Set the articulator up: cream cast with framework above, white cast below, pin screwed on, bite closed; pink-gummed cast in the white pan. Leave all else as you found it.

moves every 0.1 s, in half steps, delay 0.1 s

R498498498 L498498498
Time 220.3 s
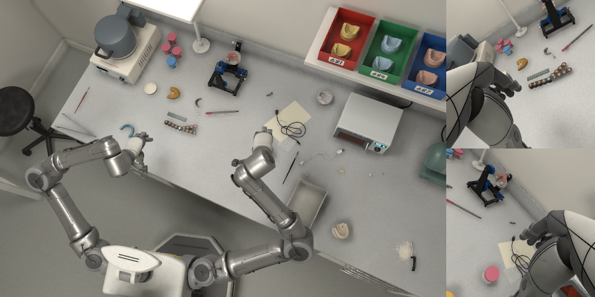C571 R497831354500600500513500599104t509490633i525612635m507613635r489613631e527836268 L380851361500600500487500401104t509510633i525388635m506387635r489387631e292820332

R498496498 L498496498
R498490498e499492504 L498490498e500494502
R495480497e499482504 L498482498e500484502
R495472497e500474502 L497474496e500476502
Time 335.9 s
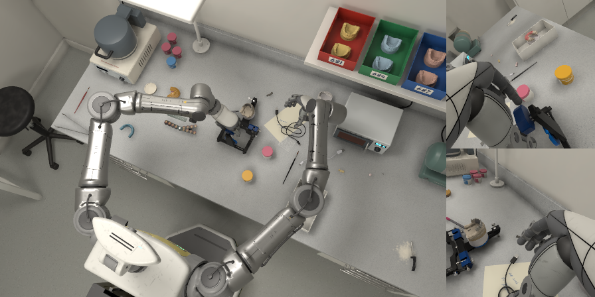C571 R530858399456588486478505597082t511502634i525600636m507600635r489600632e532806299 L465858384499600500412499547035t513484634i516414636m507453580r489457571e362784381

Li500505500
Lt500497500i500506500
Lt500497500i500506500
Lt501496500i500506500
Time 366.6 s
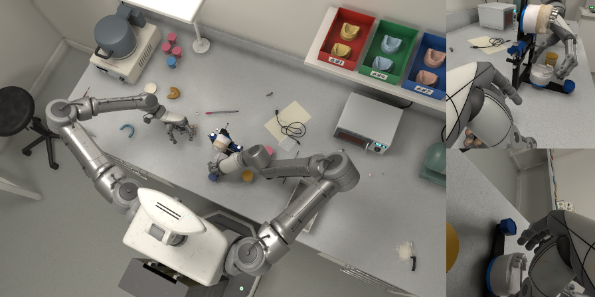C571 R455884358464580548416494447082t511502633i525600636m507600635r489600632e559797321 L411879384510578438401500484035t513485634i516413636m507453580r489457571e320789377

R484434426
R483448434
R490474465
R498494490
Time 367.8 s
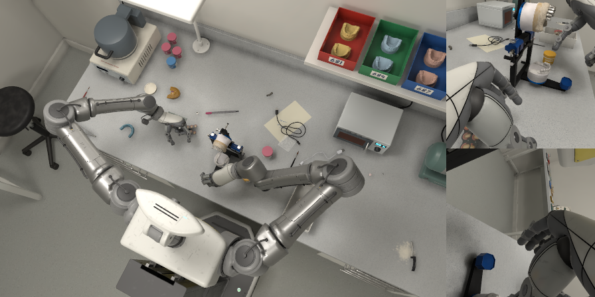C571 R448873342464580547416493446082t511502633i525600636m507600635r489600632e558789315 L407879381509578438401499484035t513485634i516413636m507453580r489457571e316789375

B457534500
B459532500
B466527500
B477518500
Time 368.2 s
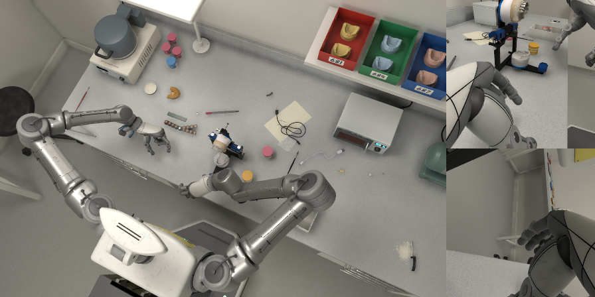C571 R425872331465581548416495446082t511502633i525600636m507600635r489600632e539789305 L384878370510578439401500484035t513485634i516413636m507453580r489457571e297789366

B490508499
B498506498
B499513495
B496524491
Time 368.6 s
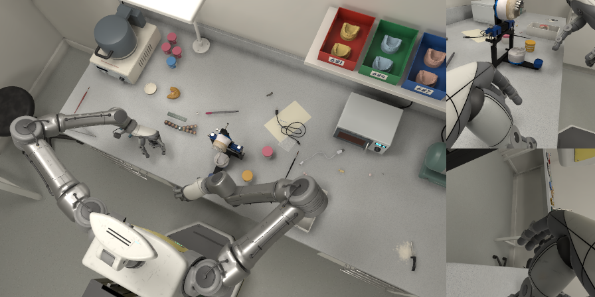C571 R422873330464580548416494447082t511502633i525600636m507600635r489600632e532789301 L381878369509578438401499484035t513485634i516413636m507453580r489457571e290790363

B493534487
B491543484
B490550482
B490555479
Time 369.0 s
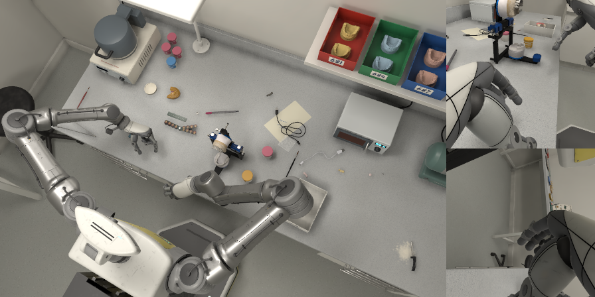C571 R409872332466580549414494450082t511502633i525600636m507600635r489600632e520789300 L370878373507578438401500488035t513485634i516413636m507453580r489457571e281789370

R502500502 B489560477
B489563476
B489565476
B488565476
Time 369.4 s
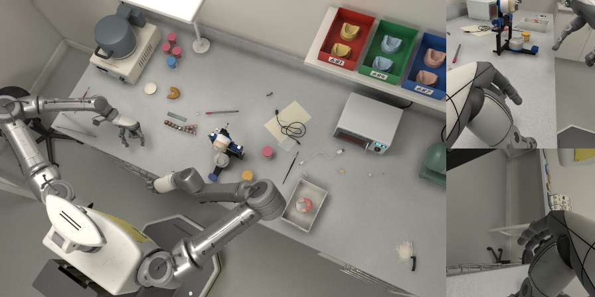C571 R390872339470580551410494456082t511502633i525600636m507600635r489600632e499789299 L354879382503578438400499495035t513485634i516413636m507453580r489457571e265790384

B488563476
B489559477
B490554480
B491548482
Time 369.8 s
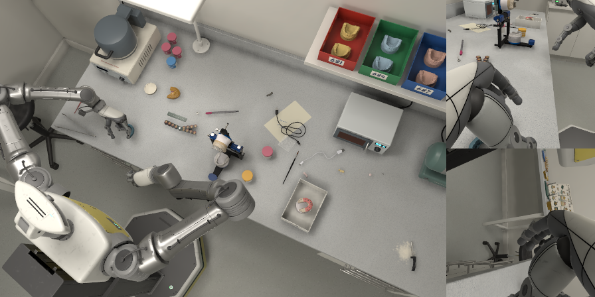C571 R370872346474581553407494463082t511502633i525600636m507600635r489600632e477788299 L337879392499578438400500502035t513485634i516413636m507453580r489457571e249789400

B493540485
B494531488
B496522492
B498512495
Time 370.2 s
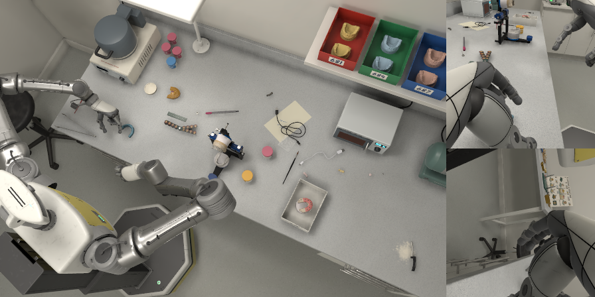C571 R359872352476581554406494466082t511502633i525600636m507600635r489600632e462788299 L328879399496578438400500506035t513485634i516413636m507453580r489457571e239789412

hold
hold
hold
hold
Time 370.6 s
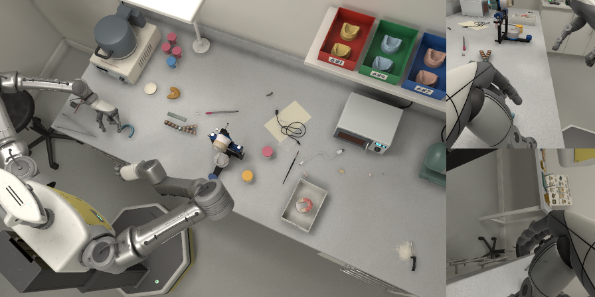C571 R359872352476580554406494467082t511502633i525600636m507600635r489600632e459789300 L328878399495578438400499507035t513485634i516413636m507453580r489457571e237789414

hold
hold
hold
hold
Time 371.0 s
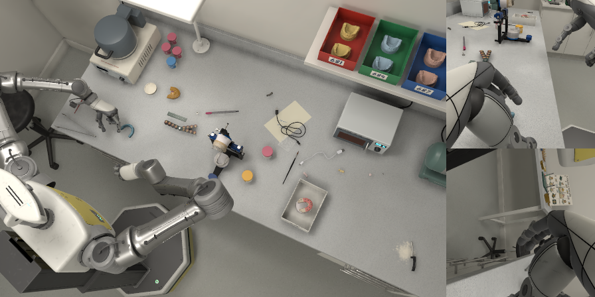C571 R358872352476581554406494467082t511502633i525600636m507600635r489600632e459788300 L327879400496578438400500507035t513485634i516413636m507453580r489457571e237789414

hold
Rt500499500i499502500m500494499r500499499
Rt499495501i496506500m499471490r499481496
Rt498491500i493510499m499455471r499454479
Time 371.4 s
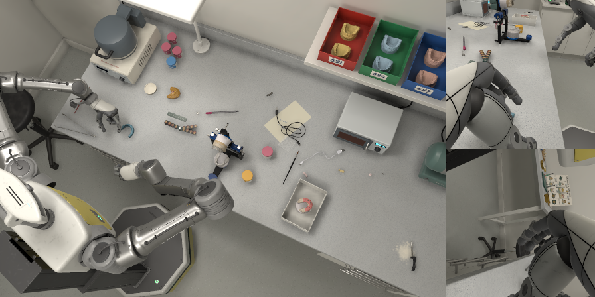C571 R358872352476580554406494467081t511502633i524601636m507597635r489599631e459789300 L327879399495578438400499507035t513485634i516413636m507453580r489457571e237789414

Rt498489500i493510499m500457453r500447452
Ri498506499m499475457r501465447
Ri497503499m500491478r501488462
Rm501498490r501499485
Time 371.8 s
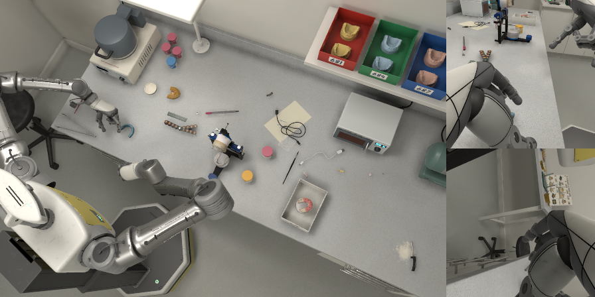C571 R358872352476580554406494467073t509491633i518612634m506548586r489543581e459789300 L327879399495578438400499507035t513485634i516413636m507453580r489457571e237789414

Rt500499500i498500500r500500495
Ri499500500m501500496
Rr500500499
hold
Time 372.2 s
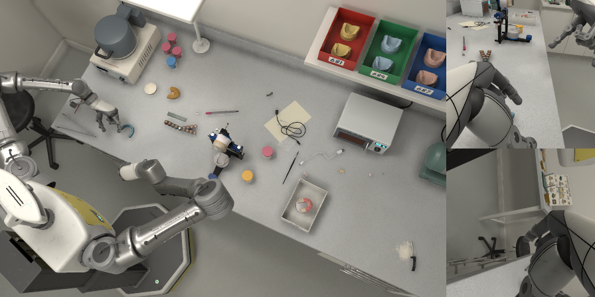C571 R358872352476580554406494467074t509490633i516612634m507547581r489543572e459789300 L327879399495578438400500507035t513485634i516413636m507453580r489457571e237789414

R502500502500502500500t501505501i500498500
R511504529498516498500t502509501i500496500
R521508557495530497500t502511501i500493500
R527510571493536497500t502511500i500493499
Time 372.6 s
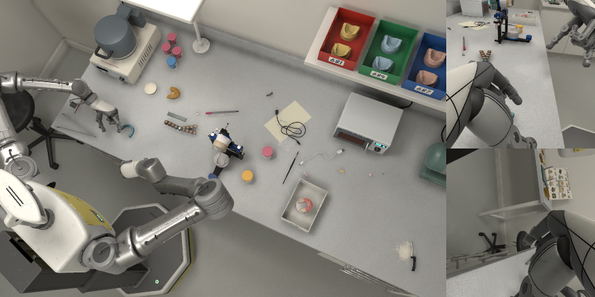C571 R360873356481581555404494474063t510496634i517604637m507547580r489543572e459789300 L327878399495578438400499507035t513485634i516413636m507453580r489457571e237789414

R530508572494538499500t502510499
R531504570496538501500t502511495i500494499
R533500566496538501500t503510492i500493497
R532498564496538501500t503510490i500490494
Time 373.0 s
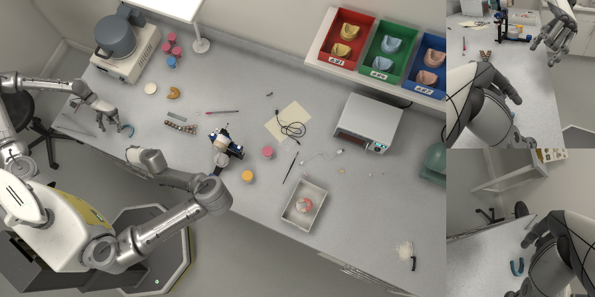C571 R367875372496584554400494501046t512510631i517597635m507547580r489543572e458793303 L327879400495578438400499507035t513485634i516413636m507453580r489457571e237789414

R532496564496538503500t502510492i499490490
R532494562496540503500t502510496i500490491
R533492557495540505500t501508498i500490494
R535492555497538507500t501505500i501490498
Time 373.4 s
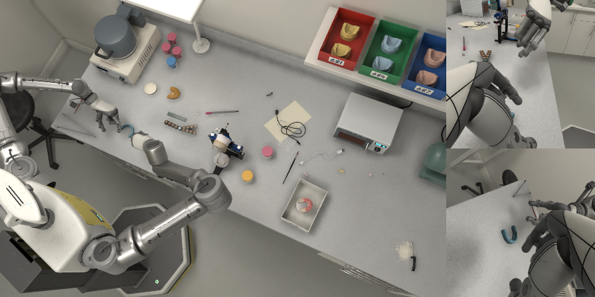C571 R374874386509587549405493529026t515523622i516583625m507547580r489543572e457796305 L327879399495578438400499507035t513485634i516413636m507453580r489457571e237789414

R537492553497538507500i501490500
R536490549497538507500i500495500
R536490547497538507500t501503500i501495500
R535490545497538507500
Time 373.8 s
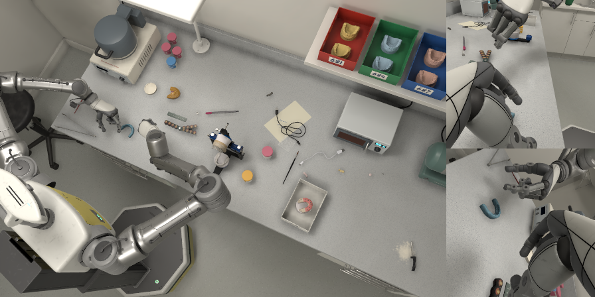C571 R382873397517589543417490554018t516526622i517573624m507547580r489543572e456799307 L327879399495578438400499507035t513485634i516413636m507453580r489457571e237789414

R537490543497536509500t501505500e494508513
R539490540497536509500t500501500
R538492536499538508500t501507498i501492497m500500499r500500498
R538494533498538511500t500501500i500499500m499500500r500500499
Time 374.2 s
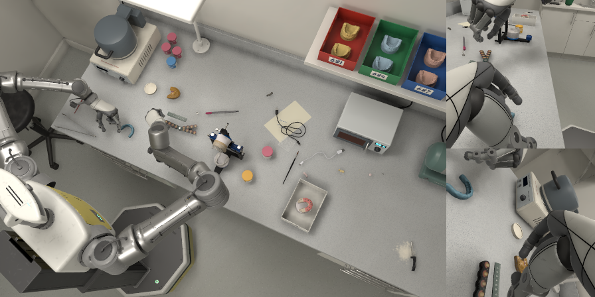C571 R390871406521591534435487575013t516530622i518570624m507547580r489543572e455801309 L327879399496578438400500507035t513485634i516413636m507453580r489457571e237789414

R537494531498536511500t500504499i500496499m500500499
R537494531498536511500t500499501i499503501m500500501r500500501
R539498528498536511500
R538500524500536510500
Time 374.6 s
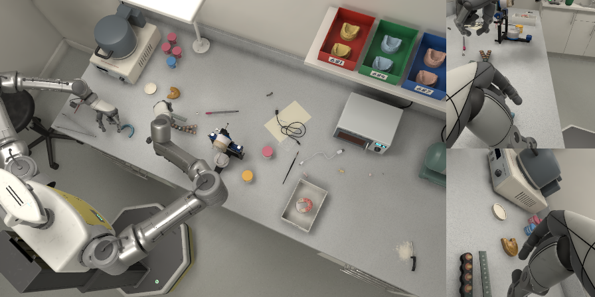C571 R398871413522594526459485590008t517533622i518567623m507547580r489543571e454805311 L327879399495578438400499507035t513485634i516413636m507453580r489457571e237789414

R538500520500536510500
R537502518498536511500e490510514
R539506518498536511500
R539508516498536511500
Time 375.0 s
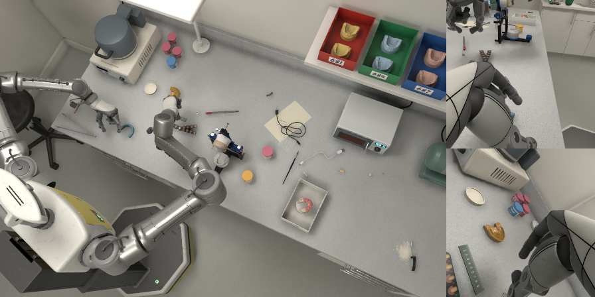C571 R406872418520596518485484598010t517532622i518569623m507547580r489543571e452808313 L327879399495578438400499507035t513485634i516413636m507453580r489457571e237789414

R536510512498536512500
R538514508498536512500
R538516508498534511500
R537518506498534511500
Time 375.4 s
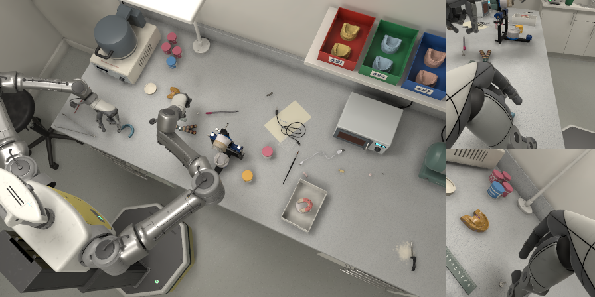C571 R414875421514598512513486598010t517532622i518569623m507547580r489543571e451812314 L327879399495578438400499507035t513485634i516413636m507453580r489457571e237789414

R535522503498536512500e489520510
R536524500498536511500
R536526498498536511500
R534528497498536511500
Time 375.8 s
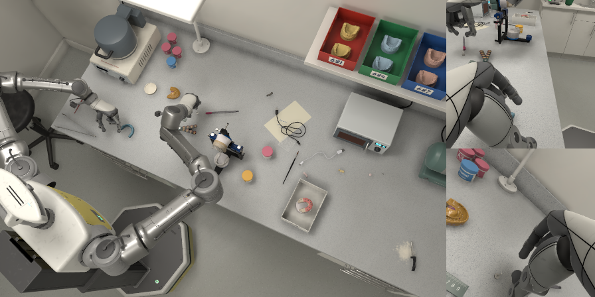C571 R422880422508599506539491592010t517532622i518569623m507547580r489543571e449816316 L327879399496578438400500507035t513485634i516413636m507453580r489457571e237789414

R532530495498536511500
R531532493498534511500
R527530492498530511500
R517516493499518506500
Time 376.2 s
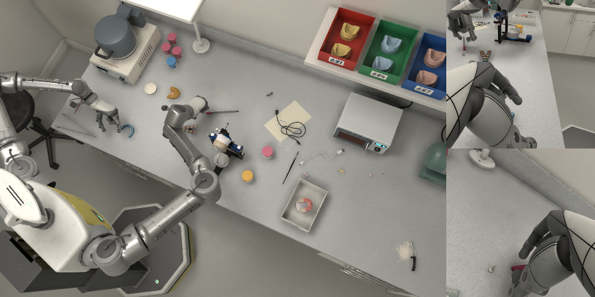C571 R428887421500600503561497579010t517532622i518569623m507547580r489543571e447822316 L327879399495578438400500507035t513485634i516413636m507453580r489457571e237789414

hold
hold
R499498496
R498500498e494494511
R481514509498496498500
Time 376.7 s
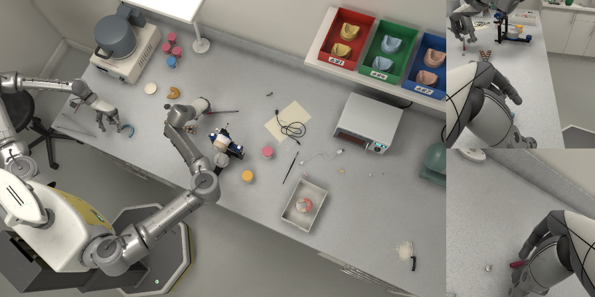C571 R430889421499600503565499576010t517532622i518569623m507547580r489543571e447824316 L327879399496578438400500507035t513485634i516413636m507453580r489457571e237789414

R462526518496492499500
R462532516496492499500
R475530510498494498500
R490526502500496498500
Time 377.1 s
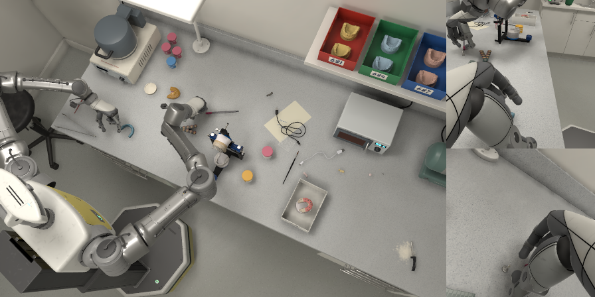C571 R424894424500600500562500578010t517532622i518569623m507547580r489543571e442825321 L327879400495578438400500507035t513485634i516413636m507453580r489457571e237789414

R497520496
R501514496
R500512498
R500506498
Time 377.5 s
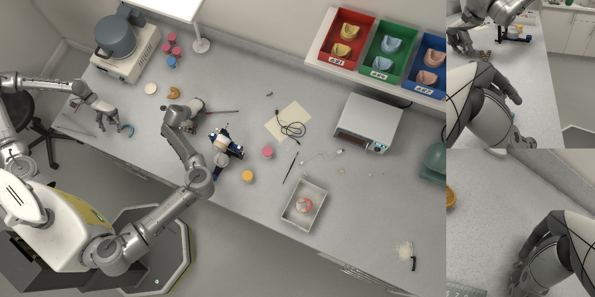C571 R423899424500600500561500579010t517532622i518569623m507547580r489543571e440829322 L327879399495578438400499507035t513485634i516413636m507453580r489457571e237789414

hold
hold
Rt500502500i500499500
Rt501505500i501496500
hold
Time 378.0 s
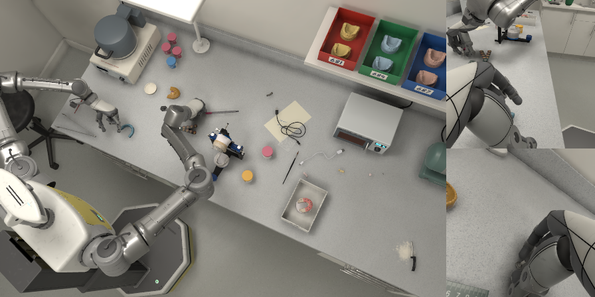C571 R423900424500600500561500579009t517533622i518568623m507547580r489543571e440829322 L327879399495578438400499507035t513485634i516413636m507453580r489457571e237789414

Rt501505500i501496500
Rt501505500i500496500
Rt501505500i500496500
Rt501505500i500496500
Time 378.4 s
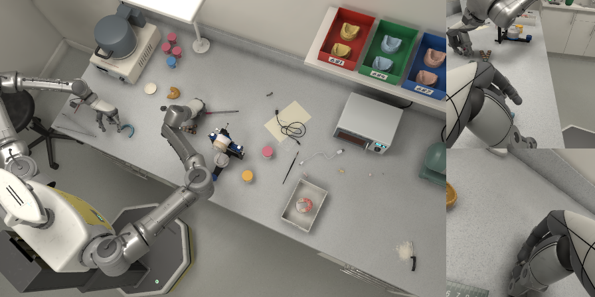C571 R423900424500600500561500579000t518539622i519564624m507547580r489543571e440829322 L327879399495578438400500507035t513485634i516413636m507453580r489457571e237789414

Rt501505500i500495500
Rt500501500i500499500
Rt500503498i500497498m500500499r500500499
Rt500504498i501495497m500500496r500500497
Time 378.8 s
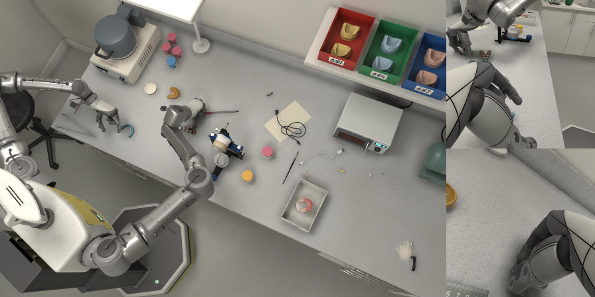C571 R423900424500600500561500579000t518541623i519562624m507547580r489543571e440829322 L327879399496578438400500507035t513485634i516413636m507453580r489457571e237789414

Rt501506498
Rm500500496r500500497
Rm500500497r500500497
Rm500500497r500500497
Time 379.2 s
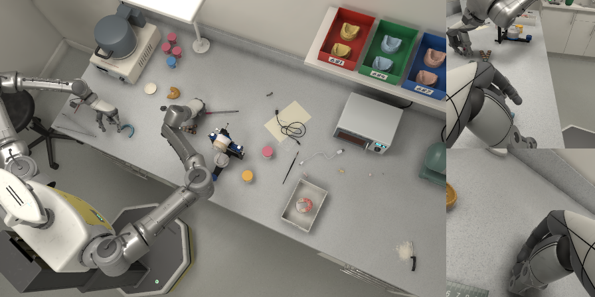C571 R423900424500600500561500579000t518542622i519562623m507547576r489543568e440829322 L327879399495578438400500507035t513485634i516413636m507453580r489457571e237789414

R500494498i501495498m500500497r500500497
R500486498
R500478498t500505498m500501498r500501498
R501472496t500506497i501494497m500501497r500501498
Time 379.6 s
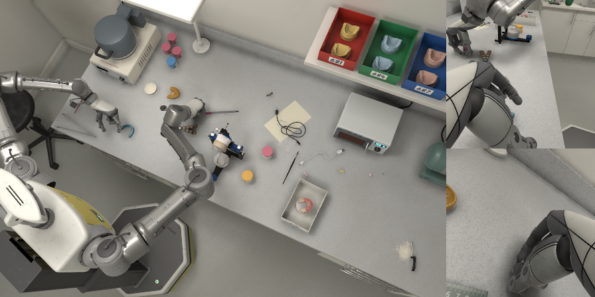C571 R423898424500600500561500579000t518542623i519562624m507547573r489543565e440829322 L327879400495578438400499507035t513485634i516413636m507453580r489457571e237789414

R501466496e503476508
R501462496t500506497m500500497r500501498
R500472498
hold
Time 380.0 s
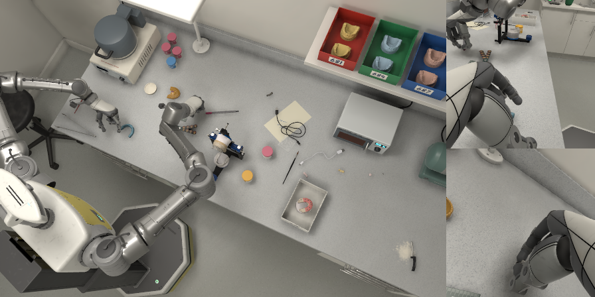C571 R423892424501600500561500579000t518542622i519562624m507548569r489545562e442824322 L327879399495578438400500507035t513485634i516413636m507453580r489457571e237789414

Rt500506498m500501499r500501498
hold
R499492496 L502494498498500500500t500502500i500502500
R497464492509496503500 L512476502490494502500t500498500i500505500
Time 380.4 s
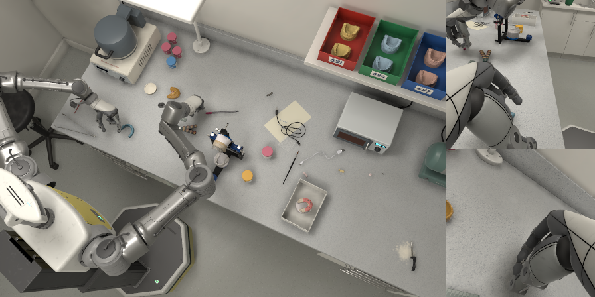C571 R423891424500600500561500579000t518542622i519562624m507549568r489546560e442824322 L327878399495578438400499507036t513485634i516413636m507453580r489457571e237789414

R494436489519490503500 L527458506480488503500t501495500i500508500
R491428481527486504500 L540456508474486504500t502491500i500510500
R487436480533486507500e542500447 L546466509470484505500t502490500i500511500e527528518
R486442478535484507500 L548476511469484507500t502491500i500506500e527540518
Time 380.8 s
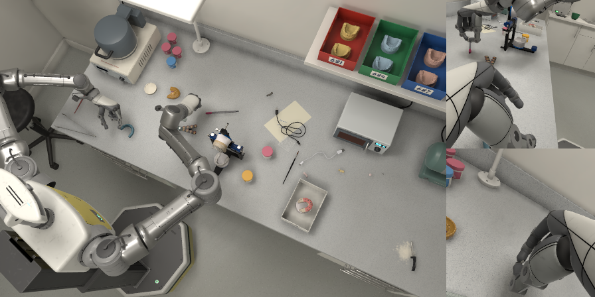C571 R421879423498599514555489583000t518542622i519562624m507549568r489546560e448821316 L334871401499568427400498499025t514479634i516422636m507453580r489457571e239790415

R482444478535484507500 L547478513467484507500t502491500i500506500e525548516
R482444478535484507500 L547478513468482505500t500496499i500507499e525542514
R482444477535482507500 L548480511468482505500t501482494i503523493m500500498r500500498e524542512
R482444477535482507500 L550478508468482505500t500499500i500501500m500500501r500500501e522546513
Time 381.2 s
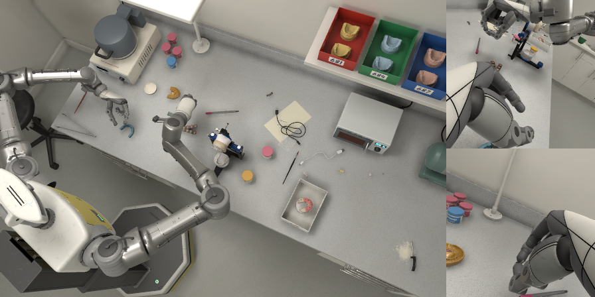C571 R417867420491592539546469583000t518542622i519562624m507549568r489546560e456824304 L344865404506549413401491488012t515470634i517431635m507453580r489457571e244798418

R480446477536482508500 L548478509468482505500t500496499i501504499m500499500r500499500e520544509
R480450477536484508500 L546480511468482505500t501487496i502510496m500500498r500499498e519544507
R478450475535484507500 L548480511468482505500t499503501i499494501m500500501r500500501e523546506
R473454472537484506500 L548480509468482505500m500500501r500501501e517548503
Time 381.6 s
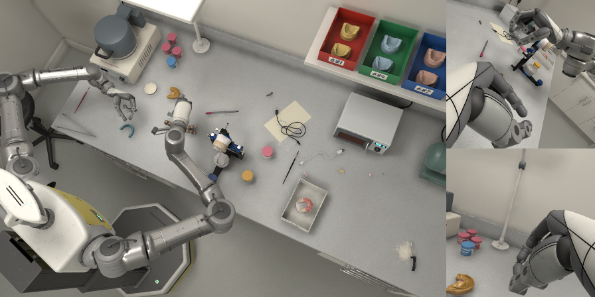C571 R413855416482579559538451578000t518542622i519562624m507549568r489546560e459831292 L355860406516528405404483479000t517458631i519444631m507453578r489456570e248806420

R467460471538482508500 L548478507468482505500m500500502e516550501
R460474466536482508500 L548478507468482505500e514548500
R455486461537482506500 L548478507468482505500e516544499
R453498459537482506500 L547480505468482505500e518544499
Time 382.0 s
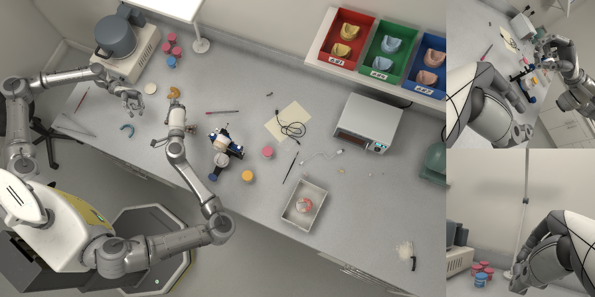C571 R405846410470561574531433568000t518542622i519562624m507549568r489546560e456846283 L365855408528506404408473472010t516468634i517431635m507453580r489457572e251816420

R451502459537482506500 L549480502468482505500e520542499
R451504459538482508500 L548478498468482505500e516536497
R451506459536484508500 L545478493470482505500e514536496
R451504461536484508500 L541480475478486503500e512530496
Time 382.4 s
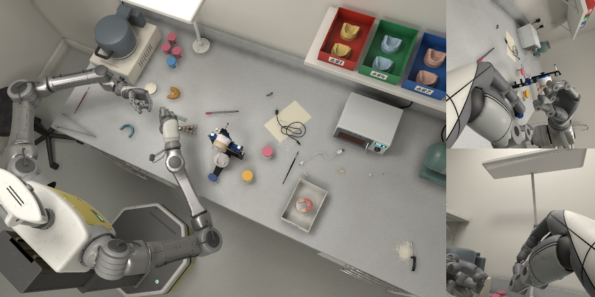C571 R394846403458539582527419552000t518542622i519562624m507549568r489546560e439873273 L376850409539486409413462468010t515468634i517431635m507453580r489457572e254824420

R454504465533484507500 L531484465486492502500e508522497
R472504476523490504500 L518490473e508514499
hold
L504498497
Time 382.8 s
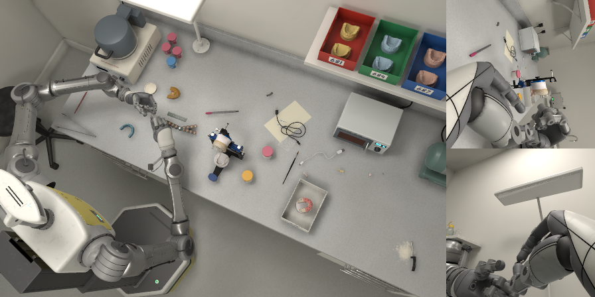C571 R386846397451521584526411538000t518542622i519562624m507549568r489546560e408894268 L382847405544478413415458468010t515468634i517431635m507453580r489457572e255828419

R502500498
L499498496
hold
L499498496
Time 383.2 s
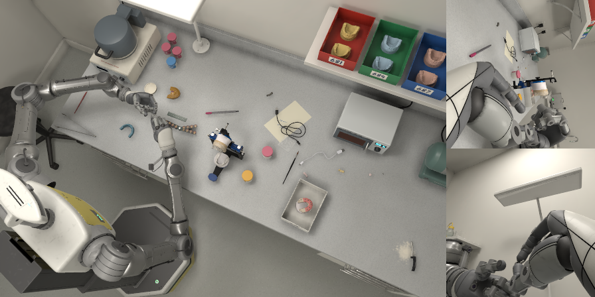C571 R386846397450521584526411538000t518542622i519562624m507549568r489546560e407895269 L382847405544478413415458467010t515468634i517431635m507453580r489457572e255828419

R499498496 L501498496
hold
L501498496
hold
R499498496
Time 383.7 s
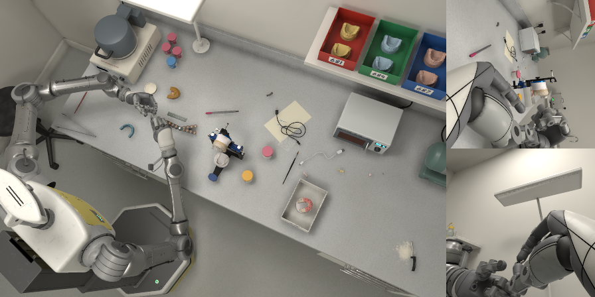C571 R386846397450521584526411538000t518542622i519562624m507549568r489546560e407895268 L382848405544479413415458467010t515468634i517431635m507453580r489457572e255828419

L502498489498498500500
L506498477492496499500e499528492
L509496470489496498500e498538488
L510494474491496497500e498530490
